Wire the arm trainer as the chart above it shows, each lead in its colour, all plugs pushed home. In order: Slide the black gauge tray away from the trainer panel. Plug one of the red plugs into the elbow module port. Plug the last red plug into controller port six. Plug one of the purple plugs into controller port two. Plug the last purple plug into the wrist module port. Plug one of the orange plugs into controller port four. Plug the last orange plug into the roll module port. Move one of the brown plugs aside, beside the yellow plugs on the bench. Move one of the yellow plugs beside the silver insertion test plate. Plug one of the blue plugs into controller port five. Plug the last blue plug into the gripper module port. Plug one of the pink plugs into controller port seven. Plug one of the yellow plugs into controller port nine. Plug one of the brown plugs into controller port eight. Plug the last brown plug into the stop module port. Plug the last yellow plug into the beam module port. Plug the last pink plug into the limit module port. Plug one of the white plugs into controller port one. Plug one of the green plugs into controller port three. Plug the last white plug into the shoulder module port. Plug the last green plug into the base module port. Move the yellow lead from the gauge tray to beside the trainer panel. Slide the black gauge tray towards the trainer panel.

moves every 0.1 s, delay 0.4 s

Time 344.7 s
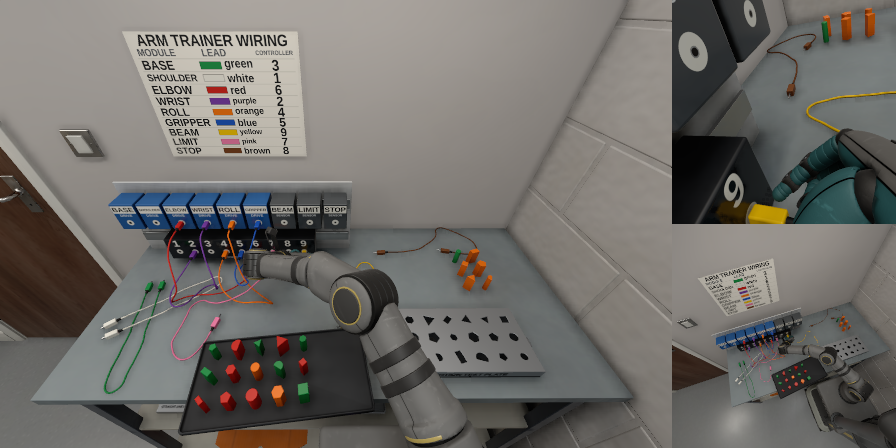C540 R476649394490558581597524495014t513521605i513558606m505537562e512591311

R563478497491462482500
R566484513499463476500e535476465
R567487522505463474500
R569492528508461481500
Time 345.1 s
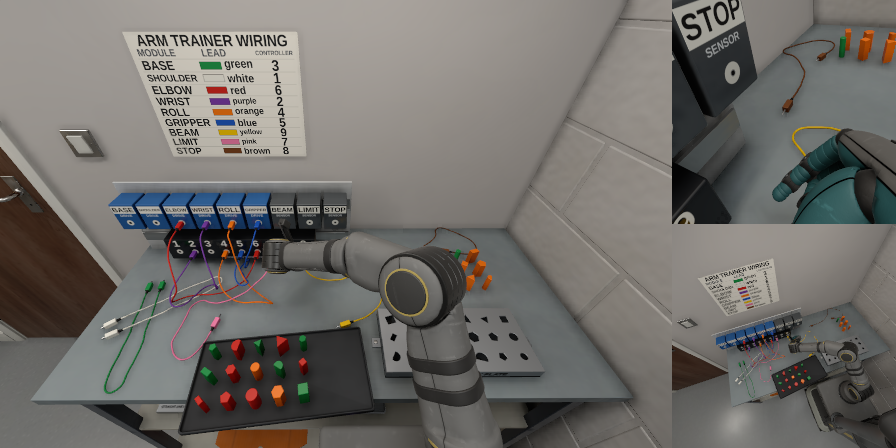C540 R488636381467572562594525521014t513521605i513558606m505537562e533565298

R570496531508459490500
R567502533506460502500
R562505534504462512500
R557508537501463520500
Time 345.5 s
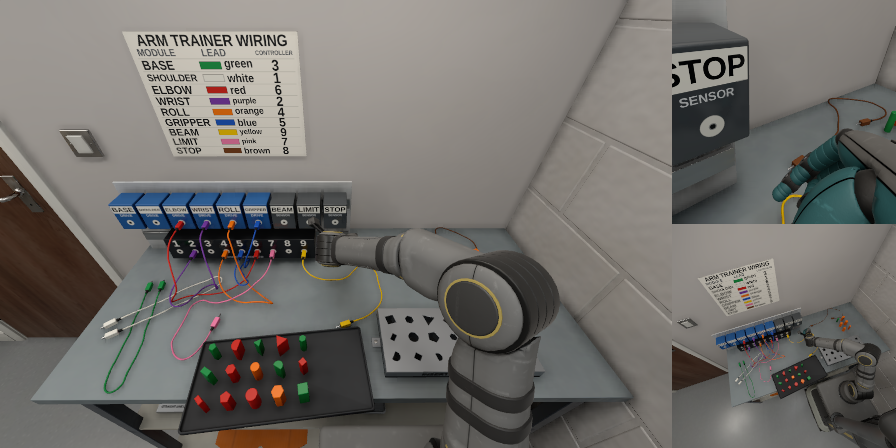C540 R509631386464580548580500560014t513521605i513558606m505537562e543558287

R557512541498463524500
R553520541496466520500
R550530539497471514500
R542537535499476508500
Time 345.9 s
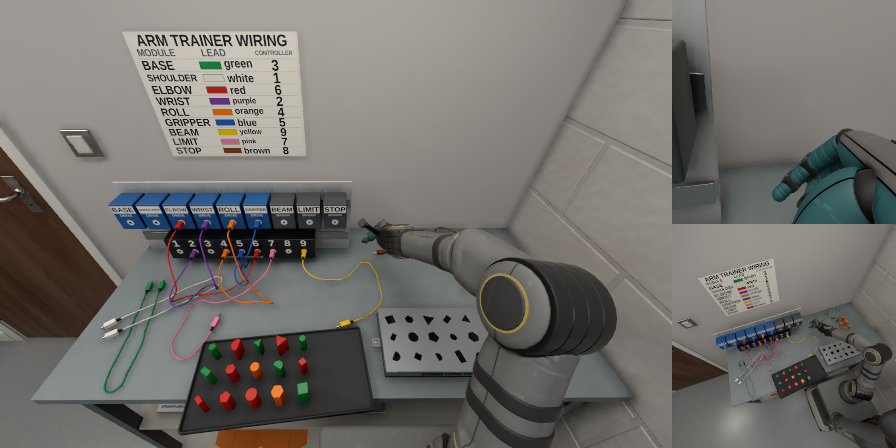C540 R526632395445576535552498586014t513521605i513558606m505537562e550559287

R533547531503482504500
R525554526506486501500
R517551519508491499500
R511541513507495499500
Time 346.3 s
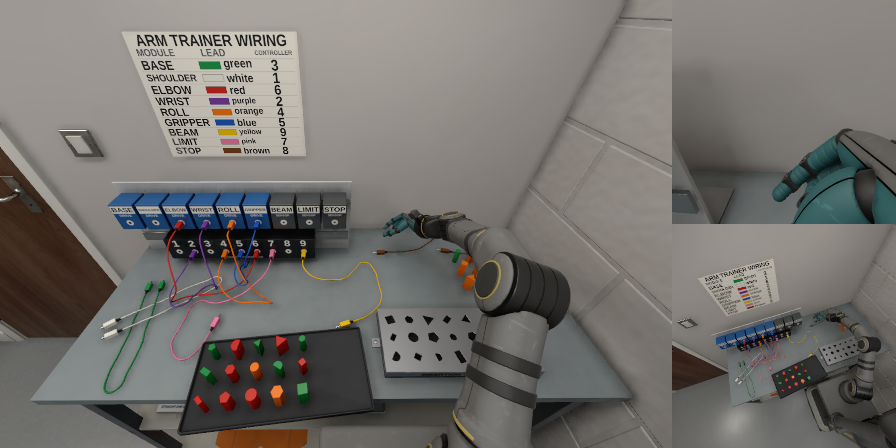C540 R542637407422562507516508598014t513521605i513558606m505537562e562575304

R506524507505498499500
R503512504503500500500
R501503502
hold
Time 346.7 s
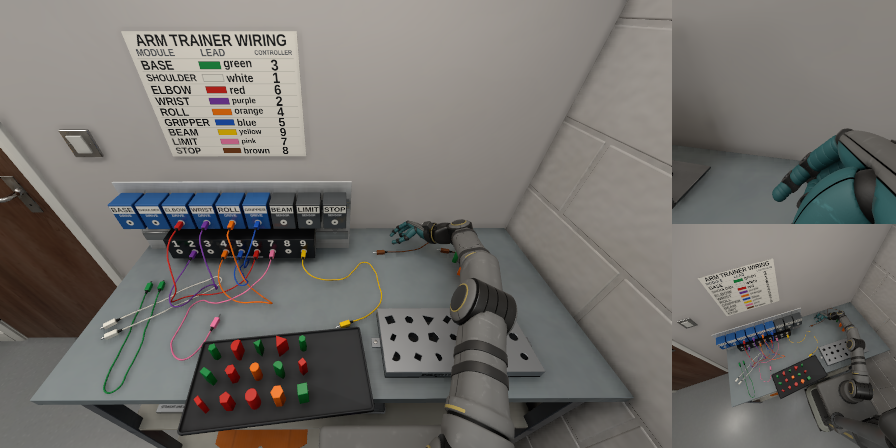C540 R551655415421561498499502600014t513521605i513558606m505537562e565612317

hold
hold
hold
hold
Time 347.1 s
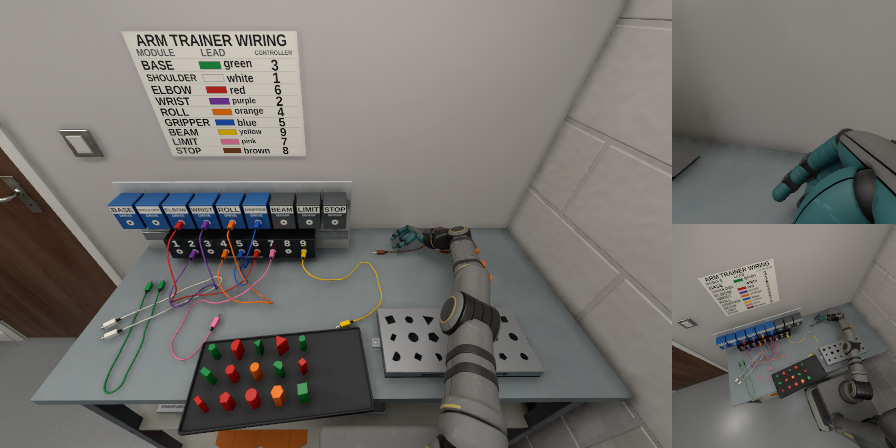C540 R552658416421561499498500600014t513521605i513558606m505537562e564618318

R499499499
hold
hold
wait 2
R491503496500499500500
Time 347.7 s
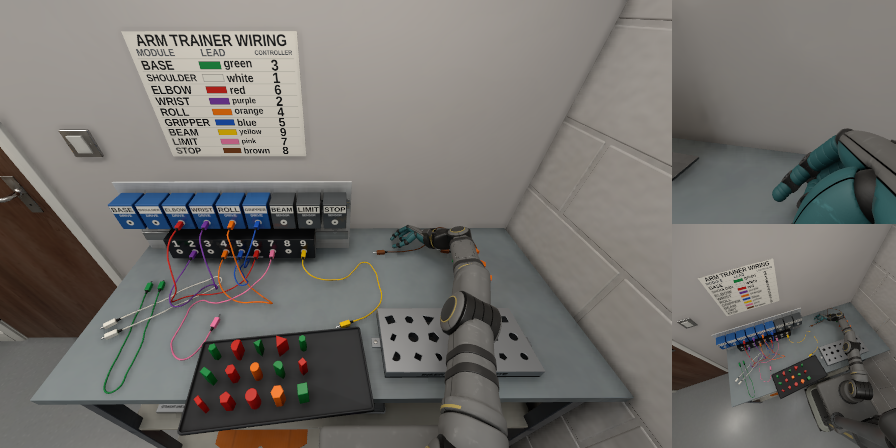C540 R552658416421561499499500600014t513521605i513558606m505537562e564618318

R481506491500498500500
R474510487500497500500
R474513485500497500500
R480515488
R487515493
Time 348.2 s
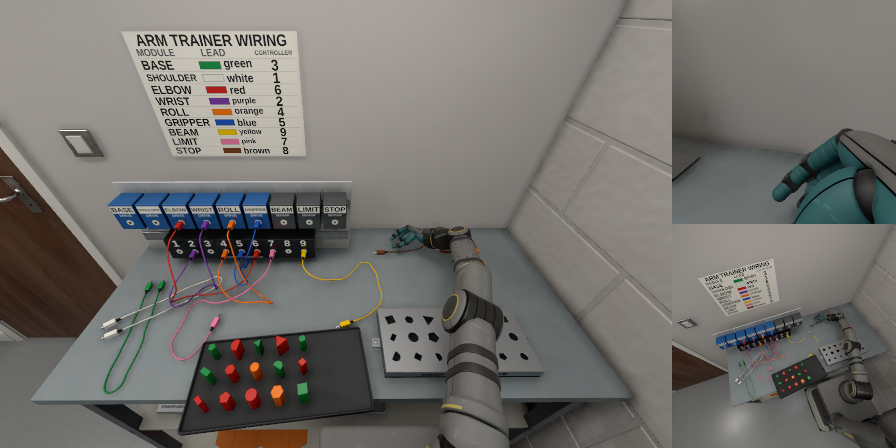C540 R550659415421561499498500600014t513521605i513558606m505537562e565613317

R494511497
hold
hold
hold
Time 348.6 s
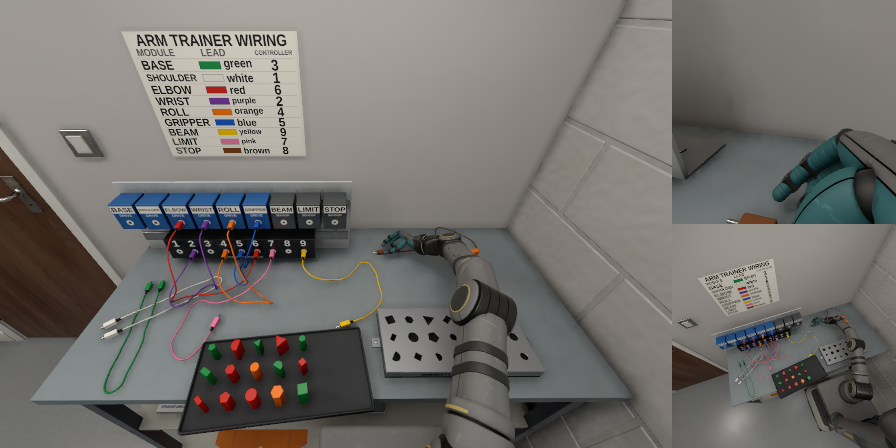C540 R543663411421561497496499600014t513521605i513558606m505537562e566606316

hold
hold
Rt499506500i500494500
hold
Ri500494500
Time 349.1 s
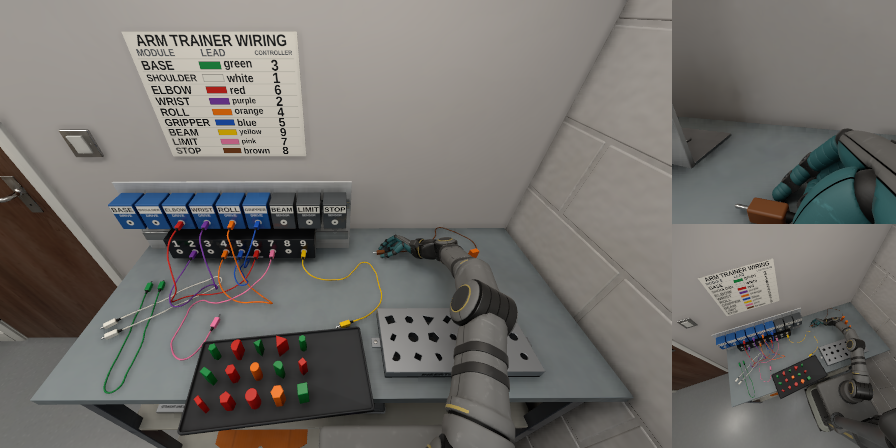C540 R542665411421561497495500600013t513521605i513558606m505537562e566607317

Rt499506500i500493500
Rt499505500i500494500
Rt499506500i501493500
Rt500506498i501493498
Rt500511496i502489495m500500498
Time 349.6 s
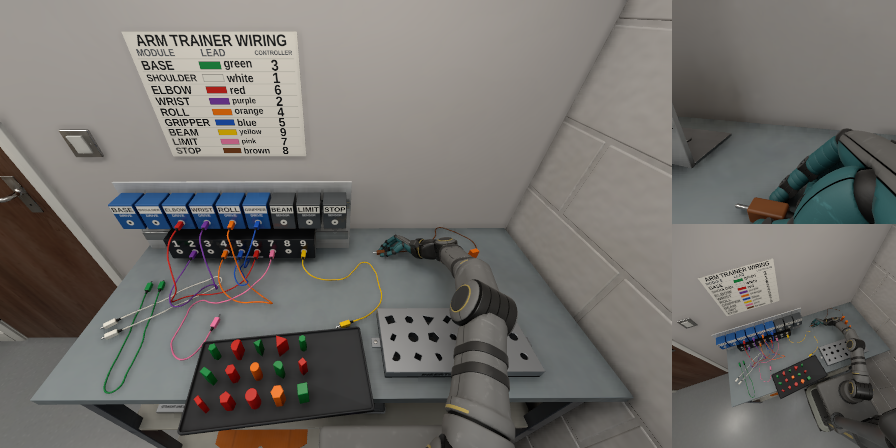C540 R542665411421561497495500600005t513527605i513551606m505537562e566607317

R499501500t501515494i503485493m500500497
hold
Rt500512496i502488496m500500497
Rt499508497i500492497
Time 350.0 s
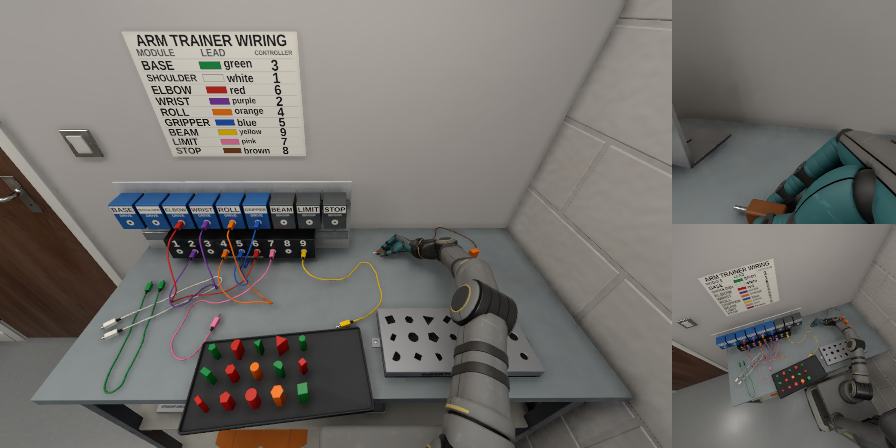C540 R542665411421561497495500600002t514528605i513549606m505537562e566607317

Rt499507498i500493498m500500497
Ri501493498
Rt500508497i501492497m500500497
Rt500510497i501491497
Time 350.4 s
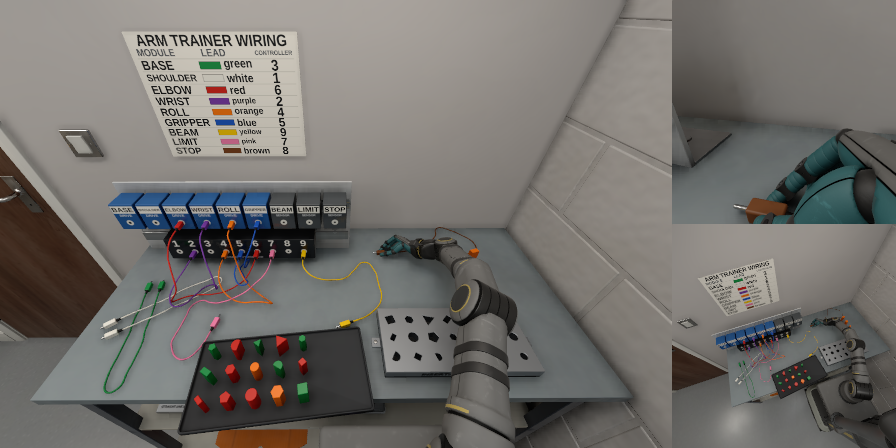C540 R541665411421561496495500600002t514528605i514549606m505537559e566607317

R500498500t500512496i502489496m500500498
R497488500500501501500t500513496i502487496m500500498
R492476501499503502500t500512496i502489496m500501498
R483461502497507506500t500507498i501493498
R476452503496511508500e492456491
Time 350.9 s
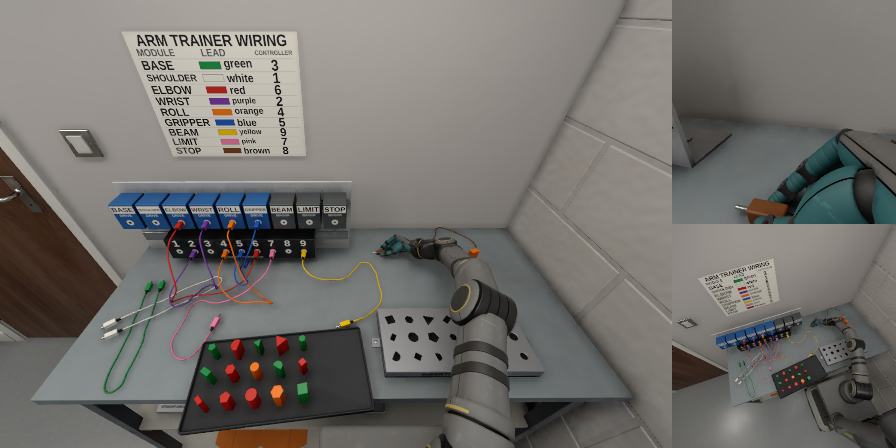C540 R541665411421561497495500600002t514528604i513549606m505537555e566607317

R477444502495512510500t501507498m500500501
R482439500495512509500
R489435498494511508500
R492434496495510507500
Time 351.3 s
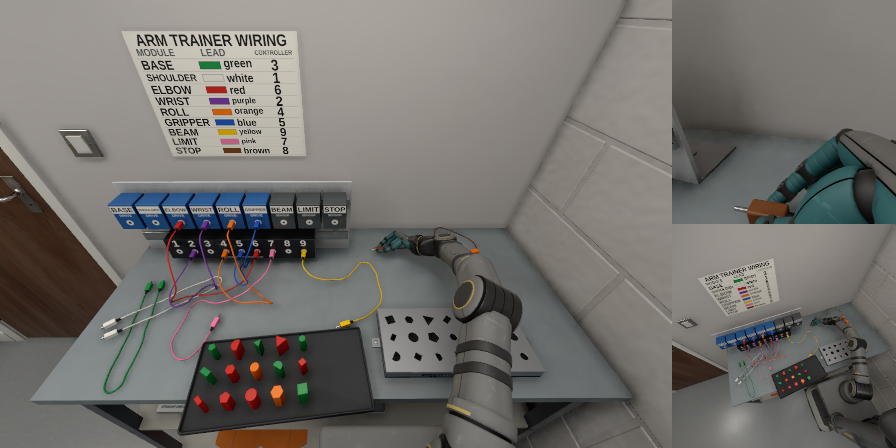C540 R538657411419558499500501600003t513528604i513549606m505538553e565598315

R493433495496509505500
R491434495497508505500
R487435495498508504500
R482437494500507504500
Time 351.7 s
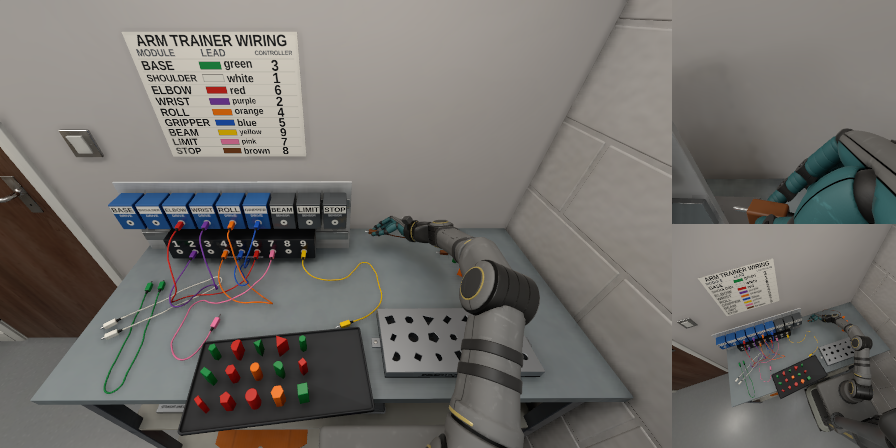C540 R533640412414551507512507599003t513528604i513549606m505538554e563586311

R476439493501506503500
R469441493502505503500
R463445492503505502500
R457452490504506501500
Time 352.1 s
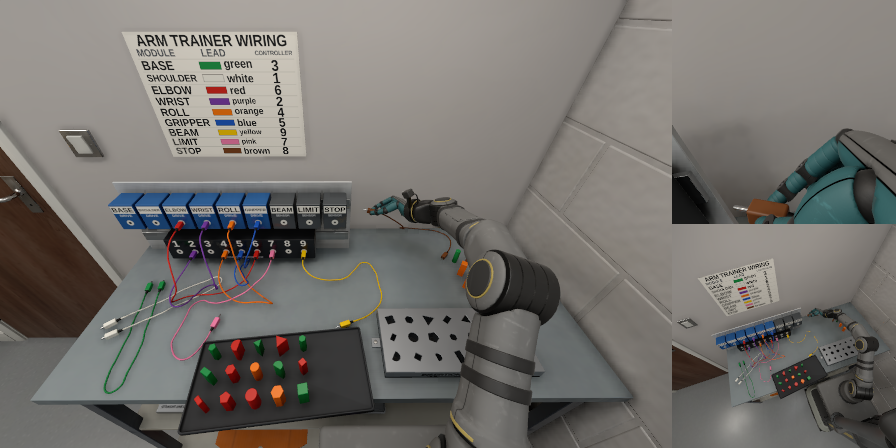C540 R529618411412546514521512597003t513528604i513549606m505538554e558574304

R452464486505509500500
R448478481505513499500
R450491477505518499500
R456500475505521498500
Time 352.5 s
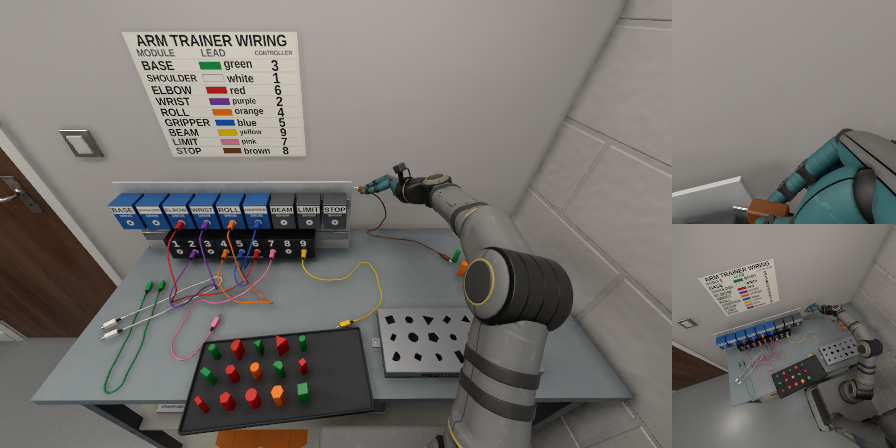C540 R519597409412543521528510595003t513528604i513549606m505538554e550563295

R463506475505522497500
R467509476504522496500t502507498
R469510476504523496500t502509498i502491497
R470511476503523496500t502510497i502489496
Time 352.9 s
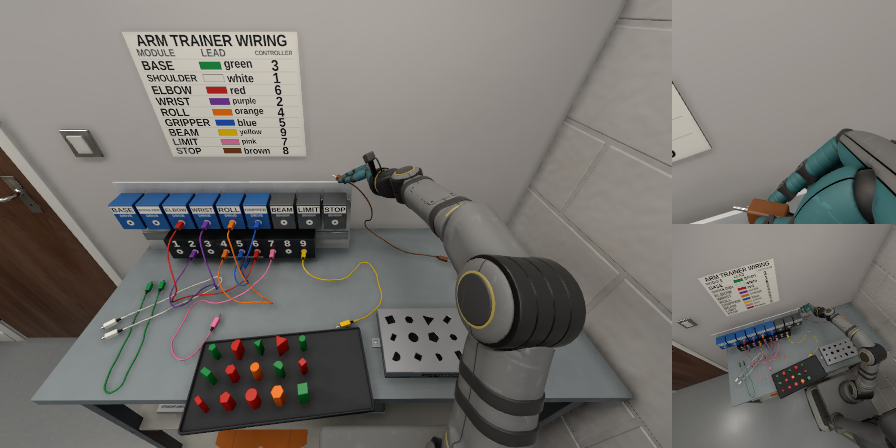C540 R502589403417542537542505591003t513528604i513549606m505538554e542556284

R471512477503523496500t501511497i502488496m500500499
R472513478502523496500t501513496i502487495
R471516479501523497500t501514495i502486494
R471520480499523498500
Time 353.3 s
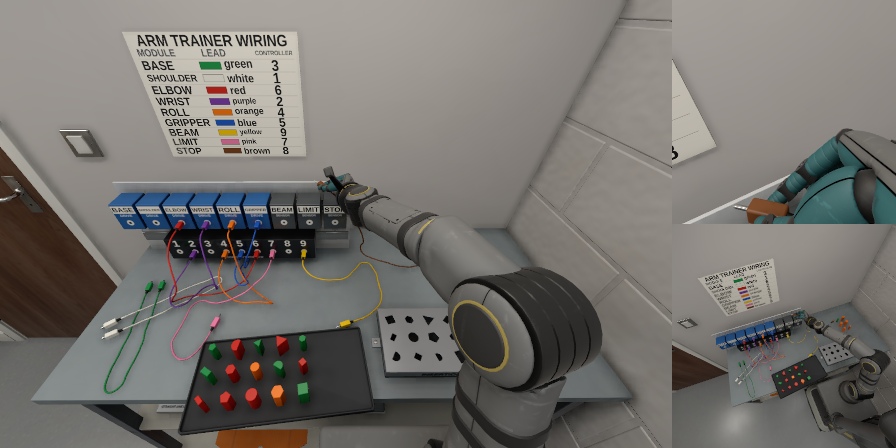C540 R491592396430542558564498577003t514528605i514549606m505538554e537554278

R472528481496521503500
R475536484493519508500i502486495
R479541486491516513500t501511496i502488496
R483544489490513515500t500507498i501492498
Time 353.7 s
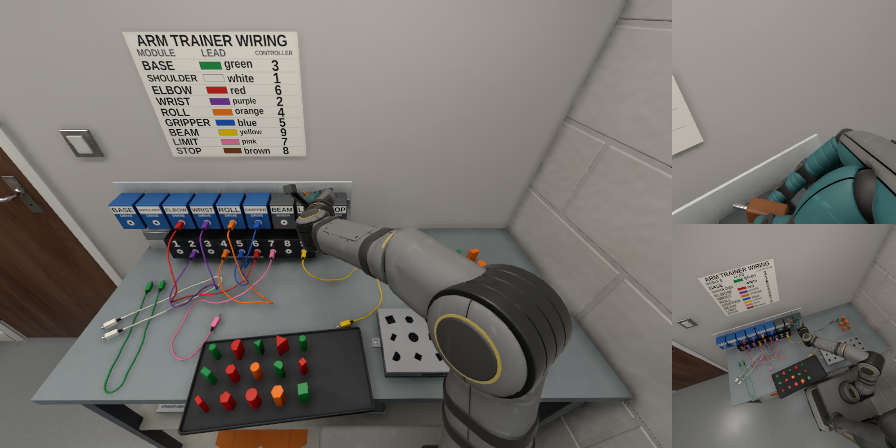C540 R484596390447543573579494561002t514529605i514549606m505538553e534555280

R486546490490511517500t500506499i501493498
R487548492490510518500m500500501
R488552492491510519500
R488555494491511518500t501507498
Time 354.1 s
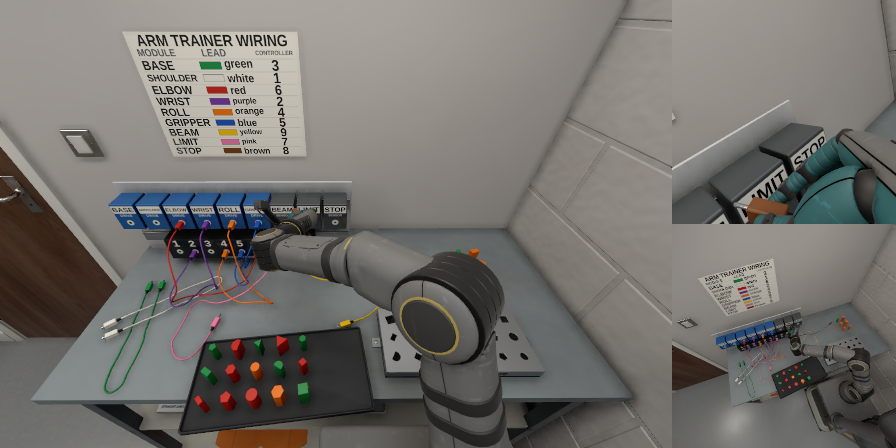C540 R475606385461545581591503542002t514529604i513549606m505538553e527560289

R487558496492512515500
R485560499491514511500
R484560506491516505500
R485555514491517500500
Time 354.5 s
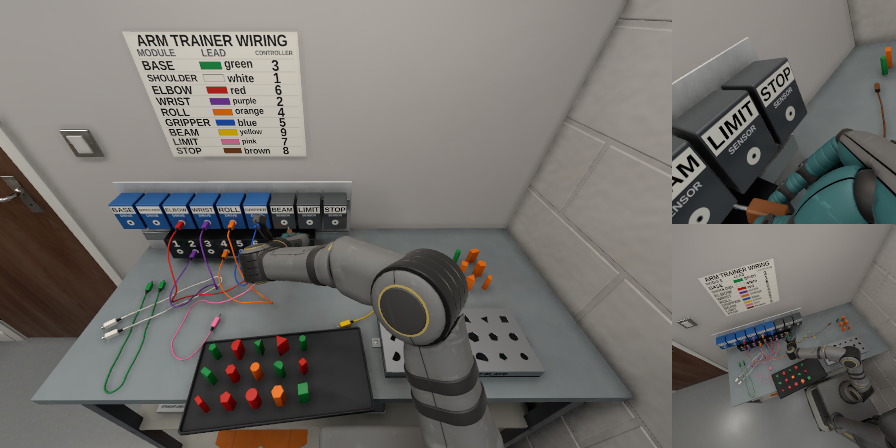C540 R470624382462546581592528528003t514528605i513549606m505538554e523566297

R489542521492513497500
R494526524494509497500
R498512519t501508497i502492497
Rt501509497i502490497
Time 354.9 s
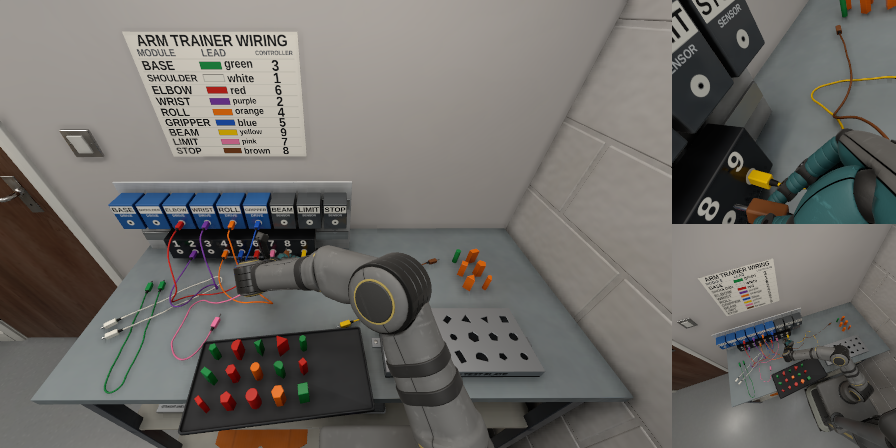C540 R465644382470549582591540509003t514528605i513549606m505538554e514580306

Rt501508497i501492497m500500499
Rt500506499i500493498
Rm500499500
Rt501507498
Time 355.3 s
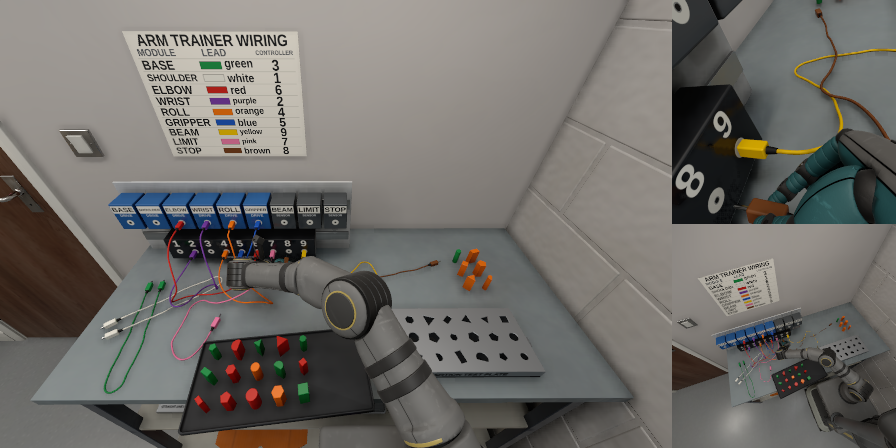C540 R463653388480556581593538497003t514528605i513549606m505538554e508591309

R501499501m500500501
R501499503499500500500
R502499504498501500500
R502499505497501500500
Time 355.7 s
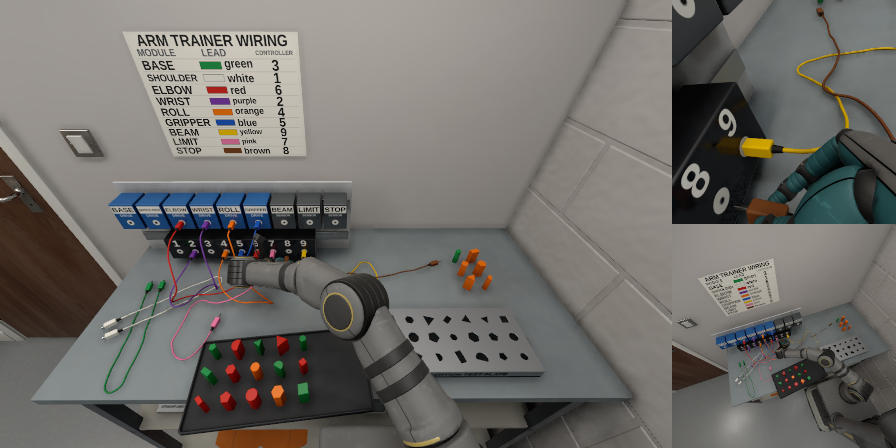C540 R463653389480556581593538497003t514528605i513549606m505538553e508592310

R501499505496501500500
R501498505496501500500
R501498505
R501499505
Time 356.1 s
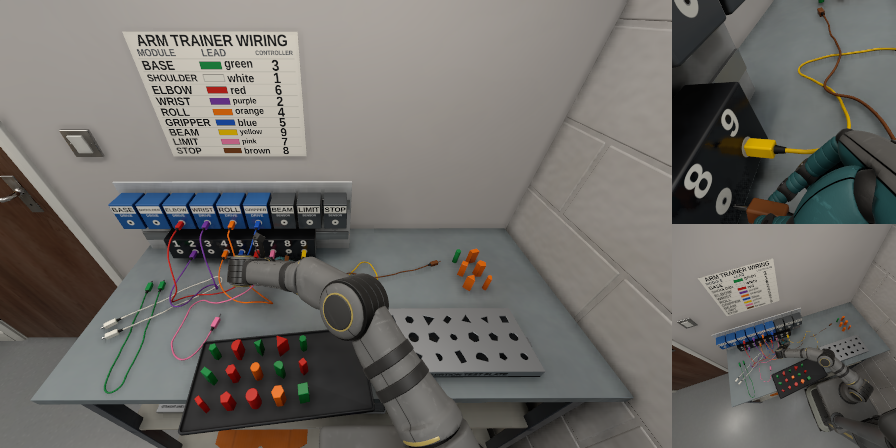C540 R463653390480557580593538496003t514528604i513550606m506538554e508593310

R501499505
R501499506
R501499505
hold
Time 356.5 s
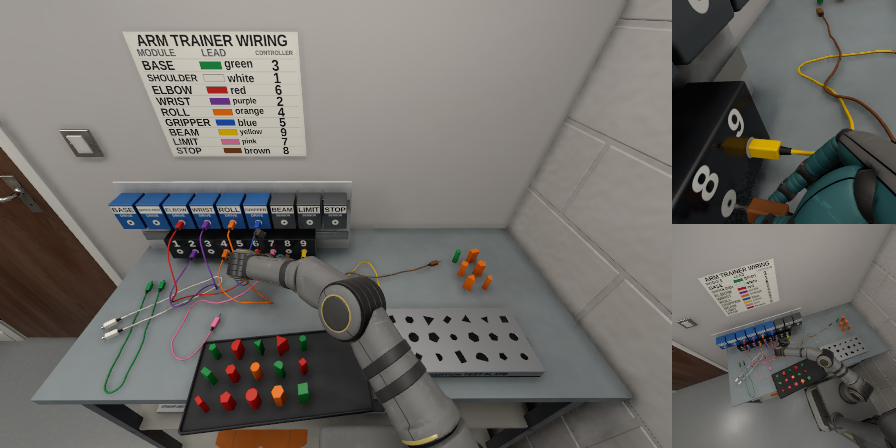C540 R463653392481560578593537493003t514528604i513550606m506538554e507595310

R501499502
Rt500507498i501492497
Rt500508498i502490497
Rt500509497i502489496m500500499
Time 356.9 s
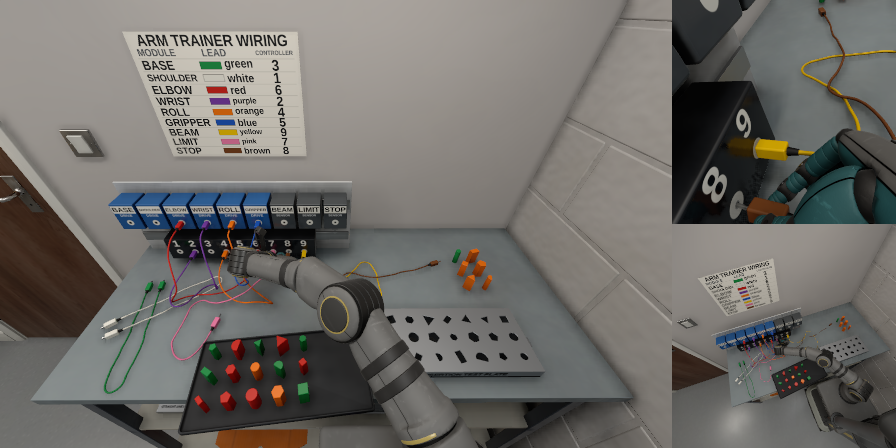C540 R463653393481560578593537493002t514528604i513550606m506538554e506596311

Rt501511497i502488496
Rt501512496i502486495
Rt502516494i503483493
R502499502t502522491i504477489
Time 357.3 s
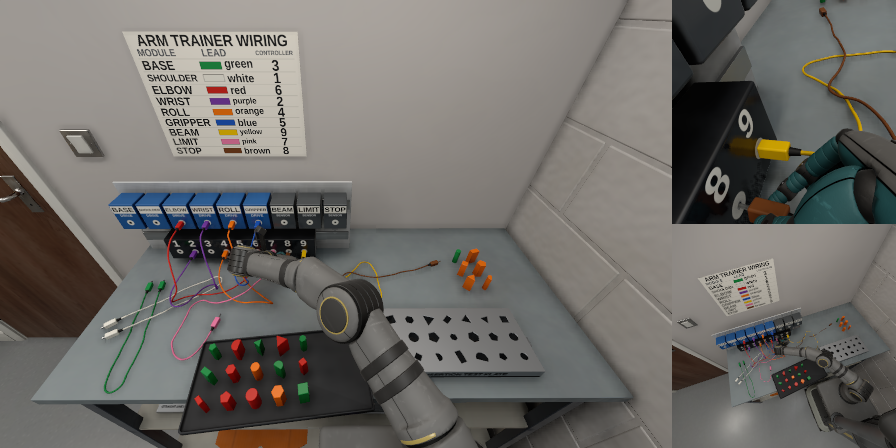C540 R463653394481560578593537493002t514529604i513549606m506538554e506596311

Rt503523490i505476488
R502499504
R501500506i504476488m500500499
R501500508
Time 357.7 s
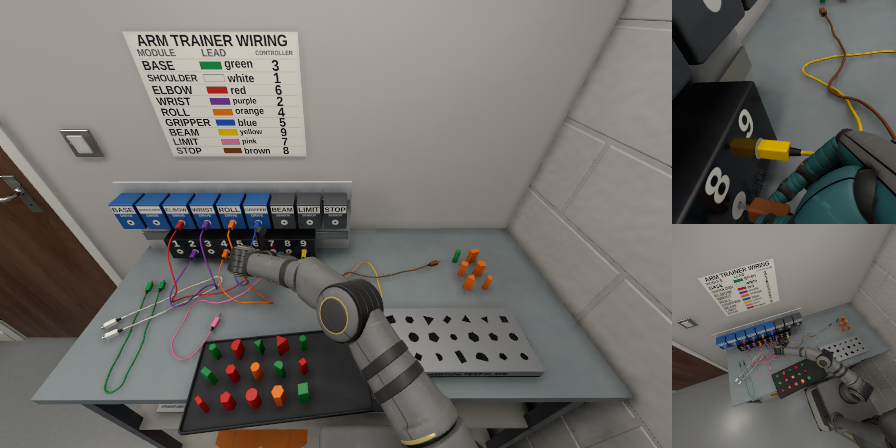C540 R463653394481560578593537493001t514529604i513549606m506538553e506596311

R500500509
R500500509
R500500509
R500501510
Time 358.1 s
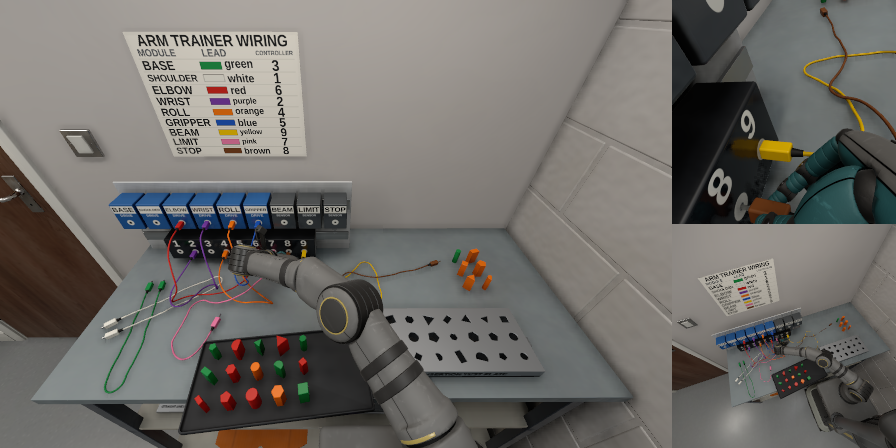C540 R463653395481560578592537493001t514530604i513549605m506538553e506597311

R501501510
R500501509
R500501509t503522491
hold
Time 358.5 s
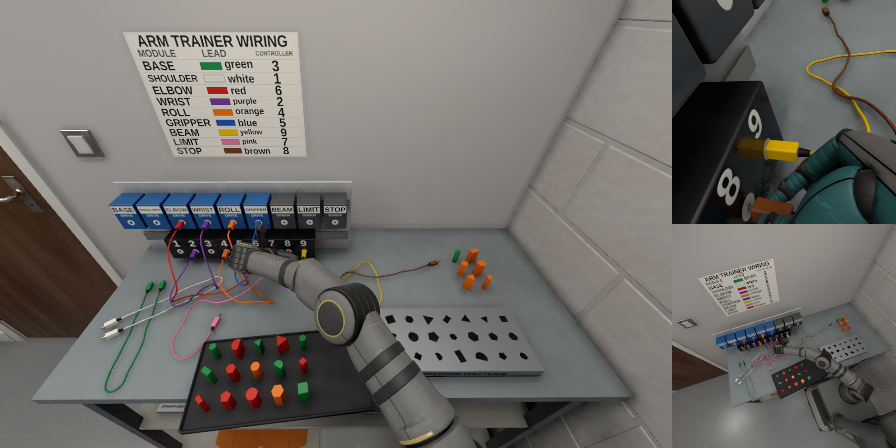C539 R463653396482560578592537493000t513531604i513550606m506538553e505599312

R500500506
hold
hold
R500500502
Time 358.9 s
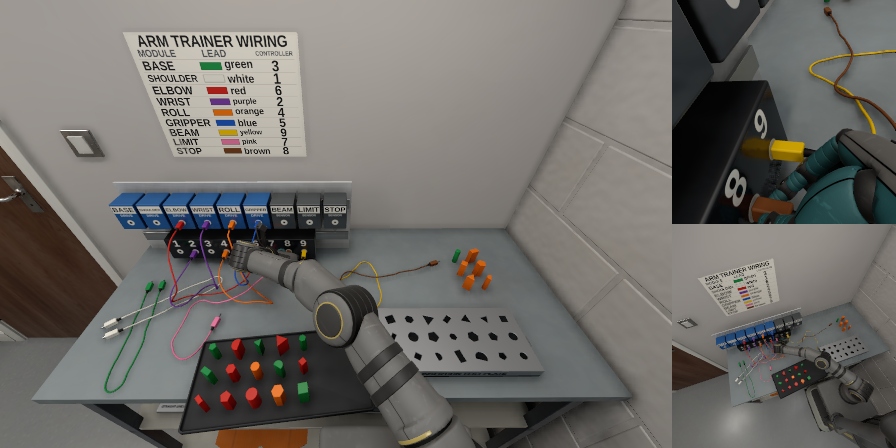C539 R463653397482560578593537493000t512531604i513550606m506538553e504601312

R500500500
R500500498
R500500498
R500500498
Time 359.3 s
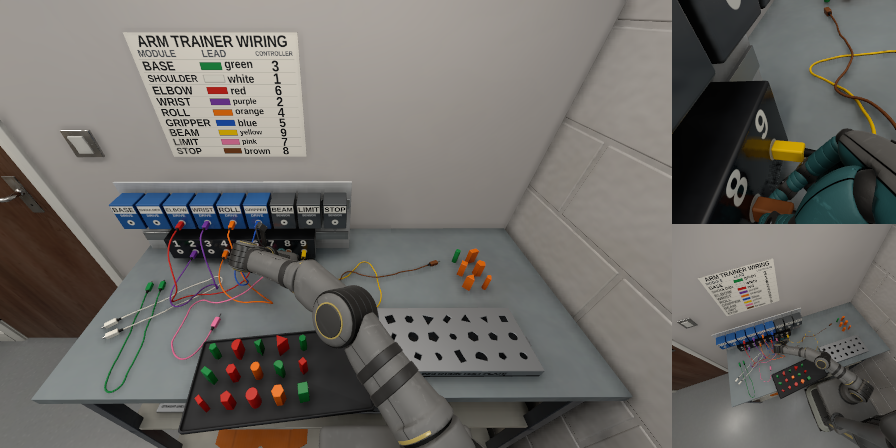C539 R463653397482560578593537493000t512532604i513551606m506538553e504601312

hold
R500499500
R500499501
hold
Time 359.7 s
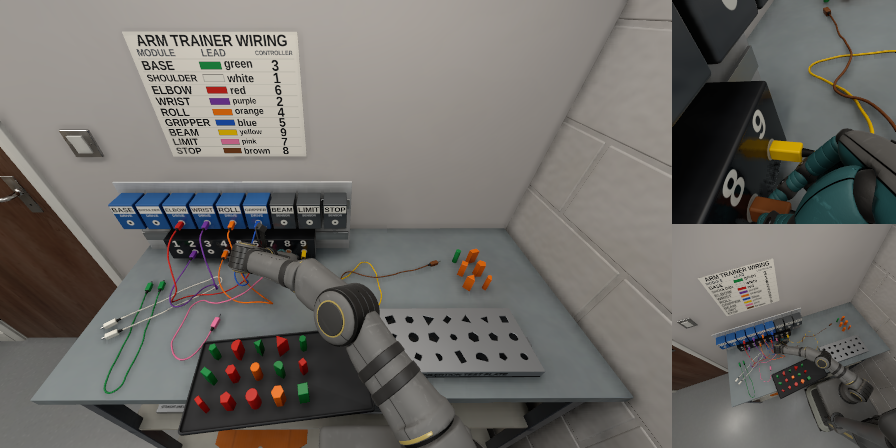C540 R463653396482560578593537493000t513531604i514550606m506538553e505599311

hold
hold
Rt501516493i503480492
Rt501506498i501493498
Rt500499500i500501500
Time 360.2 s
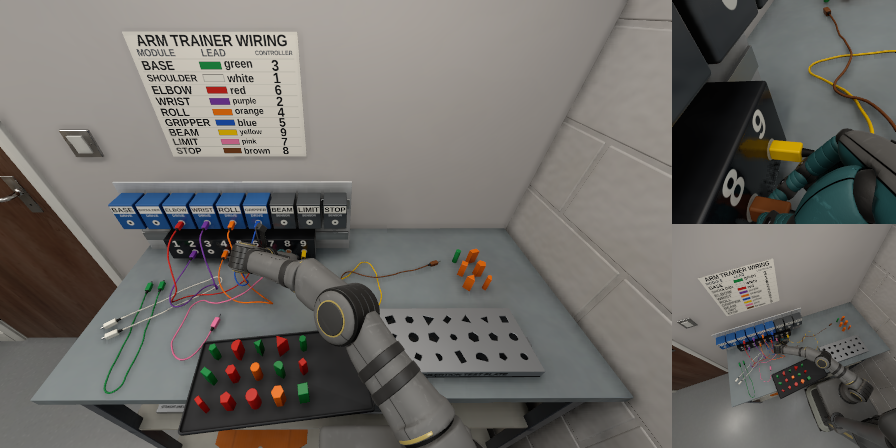C540 R463653396482560578593537493001t513531604i513551606m506538553e505599311

R500500501t500499500i500501500
R500500501t500498500i500501500
Rt500497500i500501500
Rt500494500i500504499m500500501
Rt500493500i500505498m500500502
Rm500499507
Ri499502500m500499507
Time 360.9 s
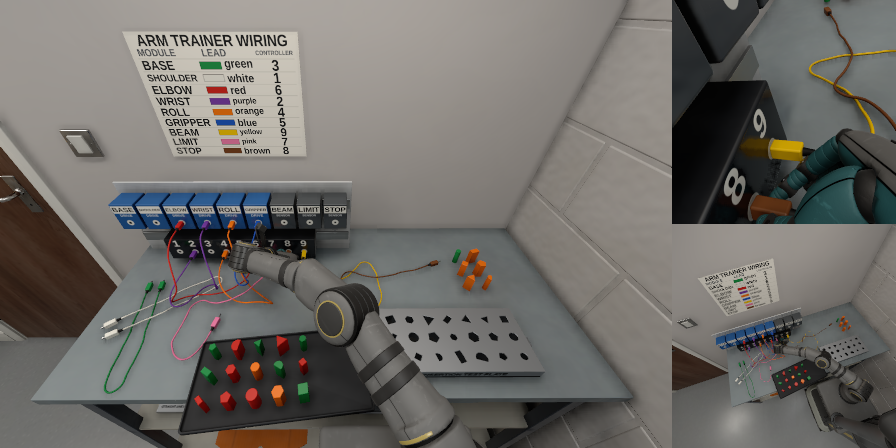C540 R463653396481560578592537493004t513529604i513554606m506538553e505600311

Ri499500501m500499506
Rm500500504
hold
hold
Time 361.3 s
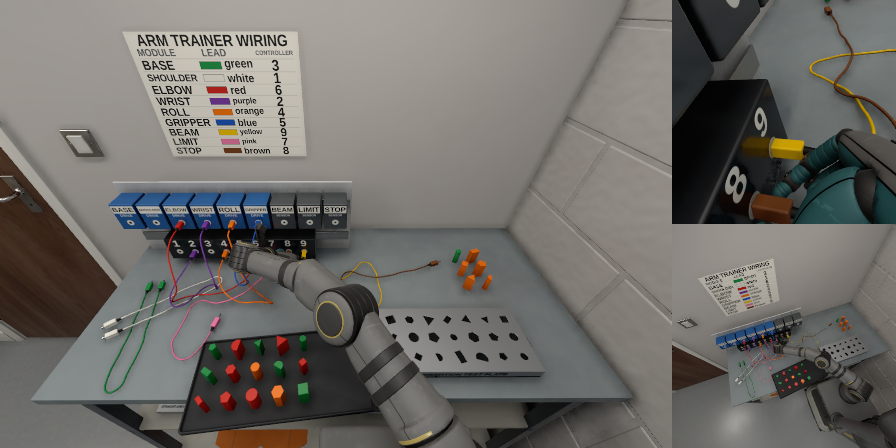C540 R463653396481560578593537493012t513522604i513558605m506537557e505600311

R502489495
R505479490501498499500
R519468487505493496500
R536466487510488493500
R556474489510488489500
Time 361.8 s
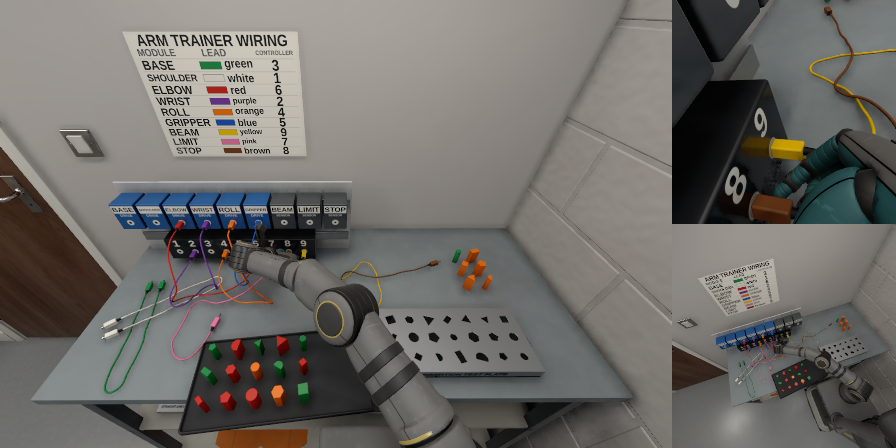C540 R463653396481560578593537493013t513522604i512558606m506536562e505599311

R569484491508492486500
R576495493504499484500
R578501495500505484500
R579504497498510485500e524487496
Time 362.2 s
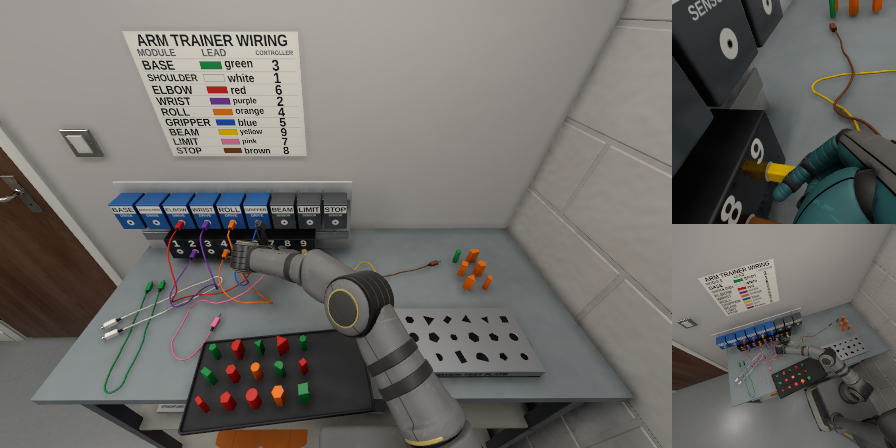C540 R467645393478557580594534501013t513522604i512558606m506536562e512587309

R579505498496513487500
R578505499495516489500
R577506500493519490500
R576506500492523491500
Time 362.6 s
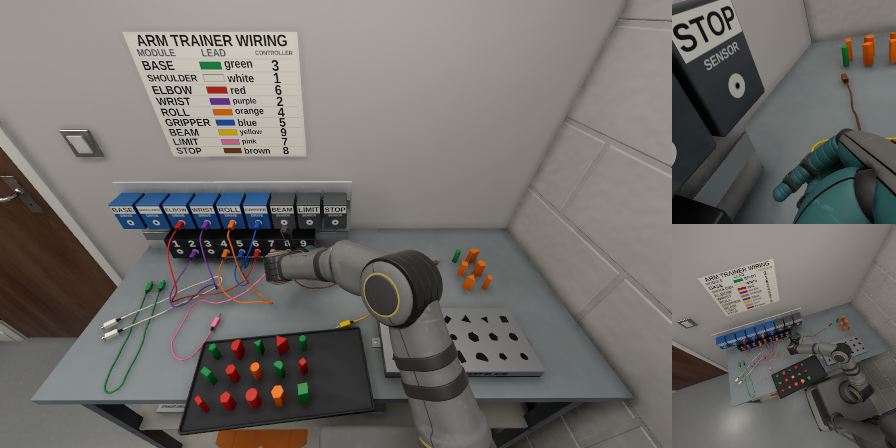C540 R493641390485554583598516507013t513522604i512558606m506536562e525572304

R576507501491527493500
R576508501491530495500
R576510501493531497500
R576514501496531498500
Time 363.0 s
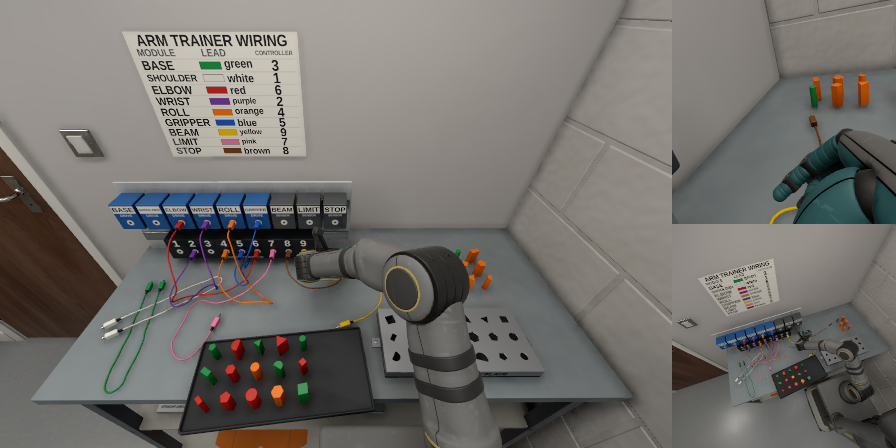C540 R519643390507560580599504489013t513522604i512558606m506536562e531571305

R574519501500531499500
R569525501504530499500
R562528501507528498500
R550526501508523498500
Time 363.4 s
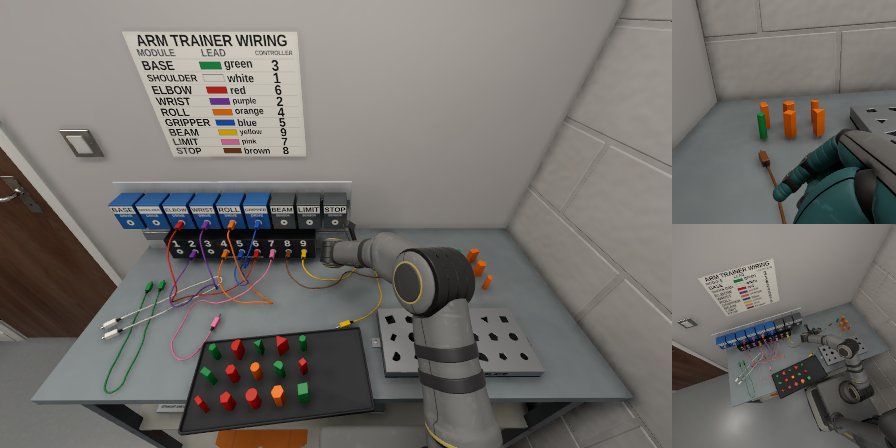C540 R545646389535566567590496457013t513522604i512558606m506536562e535577310

R537522500507517498500
R522513500505511498500
hold
R503502500
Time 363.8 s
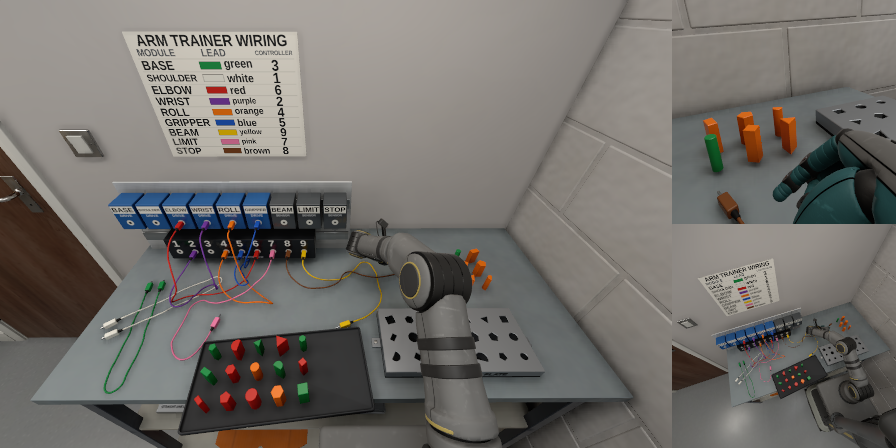C540 R565653389554564555574497432013t513522604i512558606m506536562e539586316

hold
hold
hold
R504501505501502501500
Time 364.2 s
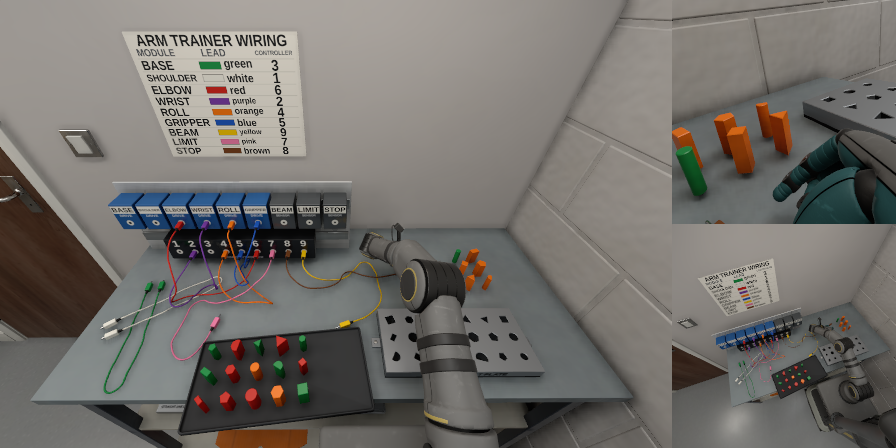C540 R575658389564559550561500421013t513522604i512558606m506536562e541594319

R507502510503505502500
R511505516504508503500
R513506518505509504500
R512509517505508503500
R511512514504506503500
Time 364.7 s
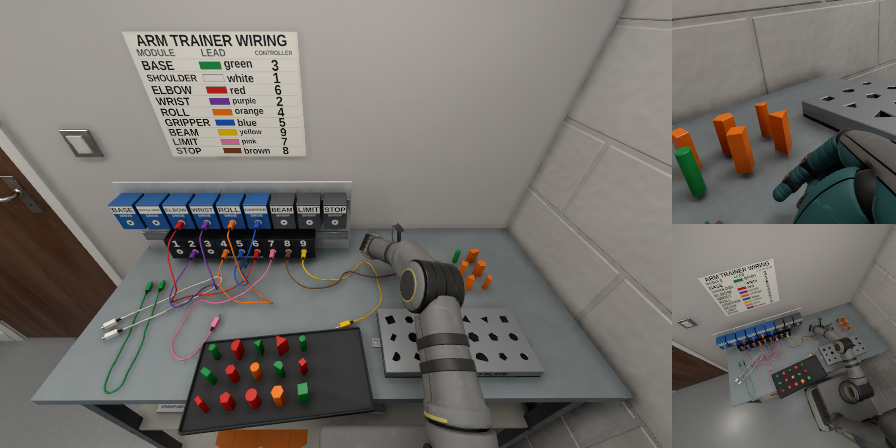C540 R575658389564559550561500421013t513522604i512558606m506536562e541594319

R507514510
R505513506
R503508503
hold
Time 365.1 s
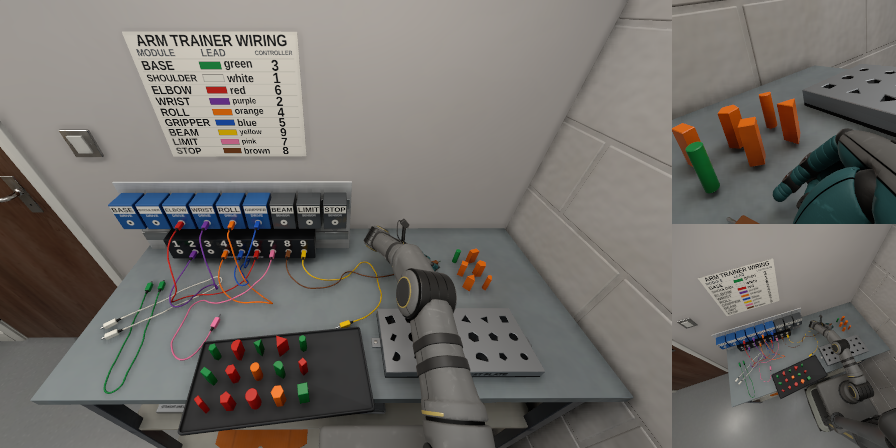C540 R579661395567559546552507415013t513522604i512558606m506536562e541608323

hold
hold
Rt500501501i500496500
R500501500t500503501i500494500
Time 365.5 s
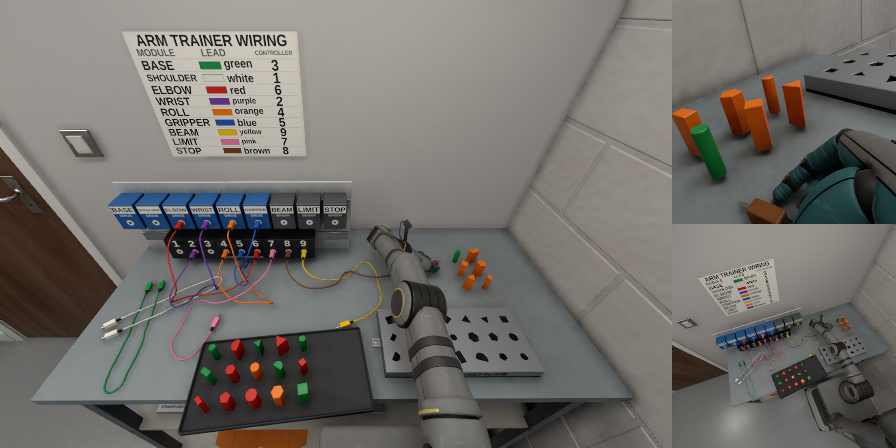C540 R581665397567559545551509414013t513522604i513558606m506536562e540614323

Rt500504500i500494499
Rt500506500i501493500
Rt500506500i501494500
hold
Rt500503499i500496499
